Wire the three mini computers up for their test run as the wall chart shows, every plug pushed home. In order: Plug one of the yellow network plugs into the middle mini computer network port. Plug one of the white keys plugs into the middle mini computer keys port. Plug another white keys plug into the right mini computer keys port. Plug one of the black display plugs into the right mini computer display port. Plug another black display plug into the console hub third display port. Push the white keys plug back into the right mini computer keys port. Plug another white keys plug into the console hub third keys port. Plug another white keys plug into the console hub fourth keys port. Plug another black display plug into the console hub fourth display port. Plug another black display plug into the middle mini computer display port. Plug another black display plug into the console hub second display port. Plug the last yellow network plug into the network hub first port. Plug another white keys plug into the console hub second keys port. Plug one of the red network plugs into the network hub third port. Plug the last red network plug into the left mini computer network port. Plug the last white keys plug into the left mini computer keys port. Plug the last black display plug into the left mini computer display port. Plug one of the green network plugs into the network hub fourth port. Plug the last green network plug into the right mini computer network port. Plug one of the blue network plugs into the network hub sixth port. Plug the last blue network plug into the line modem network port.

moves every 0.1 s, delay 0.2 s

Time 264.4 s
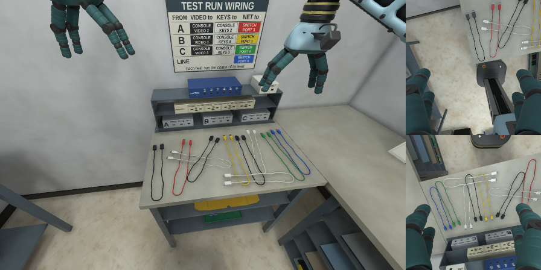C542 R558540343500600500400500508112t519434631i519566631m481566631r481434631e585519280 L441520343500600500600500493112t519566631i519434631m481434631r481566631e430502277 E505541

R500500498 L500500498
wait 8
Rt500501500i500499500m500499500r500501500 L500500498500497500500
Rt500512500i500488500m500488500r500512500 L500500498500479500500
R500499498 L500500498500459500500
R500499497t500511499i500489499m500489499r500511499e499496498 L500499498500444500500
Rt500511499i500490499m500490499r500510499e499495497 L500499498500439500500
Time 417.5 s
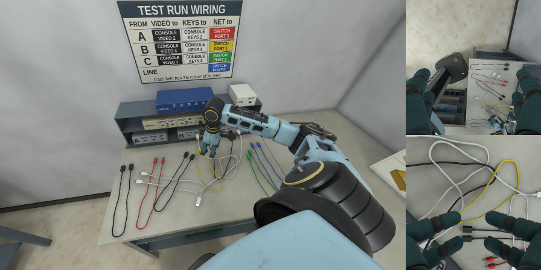C545 R510630351500600500475500403026t519479609i519521609m481521609r481479610e580580320 L378518271500600500477500597112t519566631i519434631m481434631r481566631e415500215 E462545

R490519469500447499500
R489520468500448499500
R487522466500448499500
R486523463500449500500
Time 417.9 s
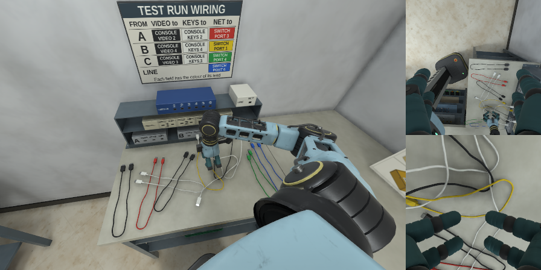C545 R507636341501600501537500407026t519479609i519521609m481521609r481479610e580581319 L378518271500600500477500597112t519566631i519434631m481434631r481566631e415500215 E462545

R486524462501452500500
R487525462501458500500
R488525464501467500500
R490523468500477500500
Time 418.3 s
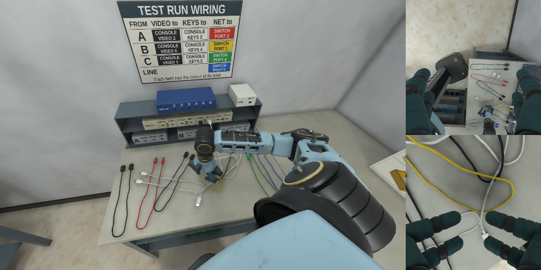C545 R503644329502600502583500445026t519479609i519521609m481521609r481479610e578585319 L378518271500600500477500597112t519566631i519434631m481434631r481566631e415500215 E462545

R493519474
R496514482
hold
R500503496
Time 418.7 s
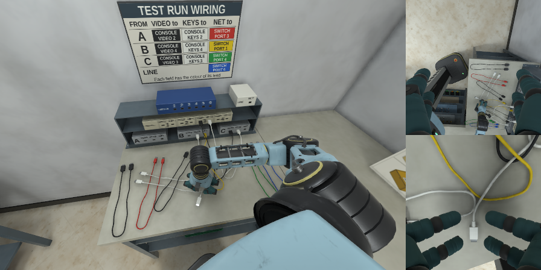C545 R499652318501600503597500474026t519479609i519521609m481521609r481479610e575590317 L378518271500600500477500597112t519566631i519434631m481434631r481566631e415500215 E462545

hold
hold
hold
hold
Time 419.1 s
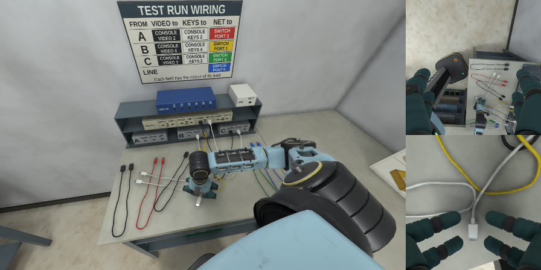C545 R499654316501600503597500474026t519479609i519521609m481521609r481479610e574591317 L378518271500600500477500597112t519566631i519434631m481434631r481566631e415500215 E462545

hold
hold
R501500500
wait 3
R500506499502500500500t500501499i500498499m500498499r500502499
R499511499504501500500t500503498i500495498m500495498r500505497
R499516499504501499500t500501499i500498499m500498499r500502499
R500517499t500501501i500500501m500500501r500499501
R500515499t500500501r500498501
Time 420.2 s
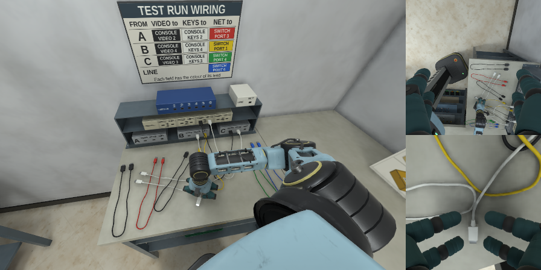C545 R499656316501600505597500474023t519480609i519519609m481519609r481481609e574592316 L378518271500600500477500597112t519566631i519434631m481434631r481566631e415500215 E462545

R501512499i500501501
R501509499m500501500
R501506498
R500503499
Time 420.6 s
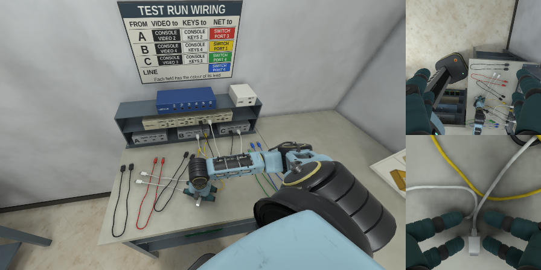C545 R499662316502600507596500473022t519481609i519519609m481519609r481481609e573594315 L378518271500600500477500597112t519566631i519434631m481434631r481566631e415500215 E462545

hold
hold
Rt500505500i500495500m500496501r500504501
hold
Rt500505500i500495500m500496501r500504501
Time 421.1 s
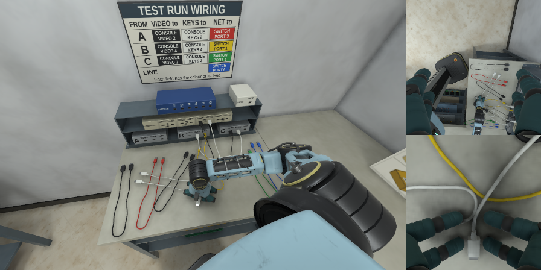C545 R499663316502600507596500474022t519481609i519519609m481519608r481481608e573594315 L378518271500600500477500597112t519566631i519434631m481434631r481566631e415500215 E462545

Rt500501500i500499500
Rt500502498i500496497m500497498r500503498
Rt500505497i500492495m500493496r500507496
Rt500506496i500490493m500490494r500510494
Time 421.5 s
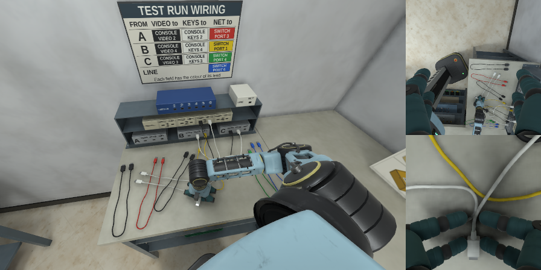C545 R499663316502600507596500474012t519486609i519514609m481515609r481485609e573594315 L378518271500600500477500597112t519566631i519434631m481434631r481566631e415500215 E462545

Ri500493495m500492495r500508495
Rt500497503i500505504m500499502r500501502
hold
Rm500499502r500501502
